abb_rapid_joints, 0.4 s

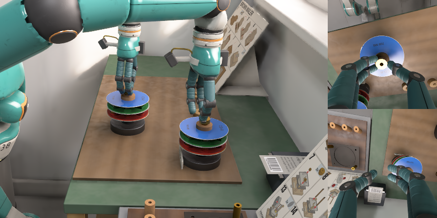R joints 150 44 -113 62 -50 87 114, 609 -94 197, 0 0 -100, -29 96 0, 23, tips 0 -20 146, 12 20 146, -12 19 146. L joints 134 76 -84 123 -68 86 156, 416 159 136, 0 -1 -100, 16 99 -1, 20, tips 0 19 146, 12 -18 147, -12 -18 147. Torso joints 353. Base. Camera 571 -882 567, -5 90 -43, 100 7 5
T_ROB_R: MoveAbsJ [150.0,43.6,-113.0,62.5,-50.2,86.9,113.5], vmax, fine, tool0;
T_ROB_R: g_MoveTo 22.7;
T_ROB_R: Set_thumb [0.0,-20.3,145.6];
T_ROB_R: Set_index [11.5,19.8,146.2];
T_ROB_R: Set_middle [-11.5,19.3,146.4];
T_ROB_L: MoveAbsJ [134.4,76.2,-84.2,122.9,-67.6,86.5,155.7], vmax, fine, tool0;
T_ROB_L: g_MoveTo 20.0;
T_ROB_L: Set_thumb [0.0,19.2,145.6];
T_ROB_L: Set_index [11.5,-18.2,146.6];
T_ROB_L: Set_middle [-11.5,-17.6,147.1];
Set_torso [352.7];
Set_base [0.0,0.0,0.0];

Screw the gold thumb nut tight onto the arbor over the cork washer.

T_ROB_R: MoveAbsJ [150.1,43.7,-113.0,62.5,-50.2,86.9,113.6], vmax, fine, tool0;
T_ROB_R: g_MoveTo 22.9;
T_ROB_R: Set_thumb [0.0,-19.9,145.5];
T_ROB_R: Set_index [11.5,19.6,147.0];
T_ROB_R: Set_middle [-11.5,19.4,146.4];
T_ROB_L: MoveAbsJ [131.6,75.5,-80.9,122.1,-68.0,88.6,110.3], vmax, fine, tool0;
T_ROB_L: g_MoveTo 2.8;
T_ROB_L: Set_thumb [0.0,3.2,139.6];
T_ROB_L: Set_index [11.5,-6.2,142.6];
T_ROB_L: Set_middle [-11.5,-4.3,141.8];
Set_base [-0.1,0.1,0.0];
